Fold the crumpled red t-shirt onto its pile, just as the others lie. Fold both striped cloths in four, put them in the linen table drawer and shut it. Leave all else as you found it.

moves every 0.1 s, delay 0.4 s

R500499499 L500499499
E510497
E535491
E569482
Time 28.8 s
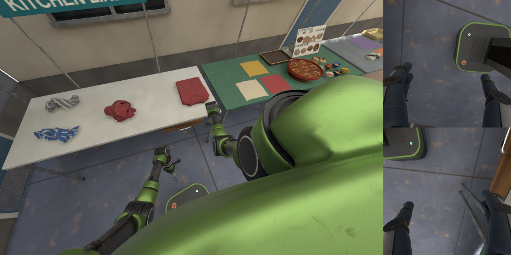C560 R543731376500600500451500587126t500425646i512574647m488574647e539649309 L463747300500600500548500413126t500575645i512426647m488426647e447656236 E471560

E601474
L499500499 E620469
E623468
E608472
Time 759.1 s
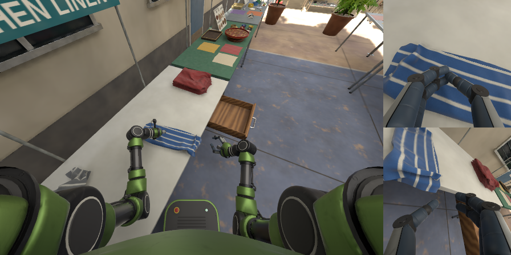C556 R536692352448544573535433565032t500475646i512523646m488524646e553660239 L444692375507577564599500490000t500504643i512495646m488497646e441658258 E500555

R501503499522486493500
R501503499522486494500
R501504499522486494500
R501503500522486494500
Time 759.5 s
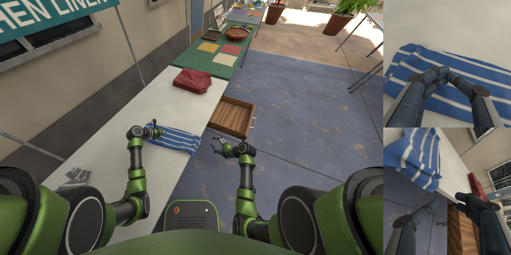C556 R537693353442534574518417553032t500475646i512523646m488524646e553659237 L444692375507577564599500490000t500505643i512496646m488496646e441658258 E500555

R501504500521487493500 Lm500501500
R502503500520488494500
R501502499517489494500 Lt500500501i500501500
R501502499514491496500
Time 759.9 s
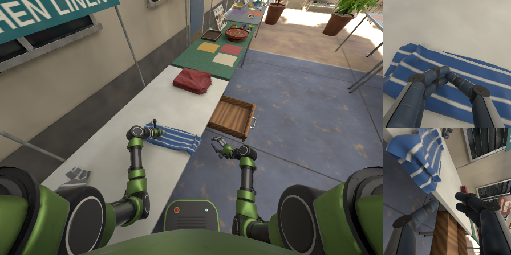C556 R537694353432521570505406533032t500475646i512523646m488524646e552659236 L444692375507577564599500490000t500506643i512496646m488496646e441658258 E500555

R500501499510494497500 Lm500501500
Lt500499500
R500500499
hold
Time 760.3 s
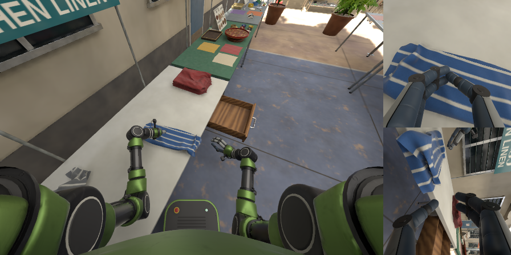C556 R537695353424512564495401513032t500475646i512523646m488524646e553659237 L444692375507577564599500490000t500506643i512496646m488496646e441658258 E500555

hold
Lm500502499
hold
hold
R500501499
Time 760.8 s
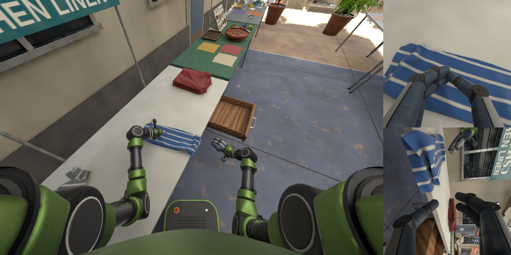C556 R537695353422509562493400506032t500475646i512523646m488524646e553659238 L444692375507577564599500490000t500505644i512496646m488496646e441658258 E500555

R500503499e500504501 Le500504501
R500506499e500508501 L500498499t500499500e500507501
R500510500e500512501 Le500511502
R500513499e500515501 Le499514502
R500517499e500518501 Lm500502500e499517503
R500520499e500521501 Lt500499500e499520504
R500522499e500524501 Le499523505
